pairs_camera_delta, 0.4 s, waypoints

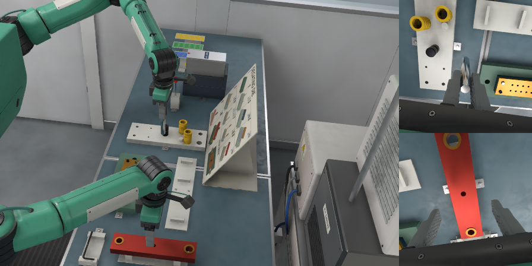R -125 261 1146, -8 78 62, -9 62 -78, 78. L -125 -67 1461, -6 76 64, -16 63 -76, 15. Base. Camera 1070, 7 -77 -63

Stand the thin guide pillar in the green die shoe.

R: position x=+0 y=+0 z=+0 | L: position x=-88 y=+54 z=-37 rotation rx=+0.0 ry=-3.0 rz=-2.2 grip=-15 | base forward=+0 left=+0 turn_left=+0.0
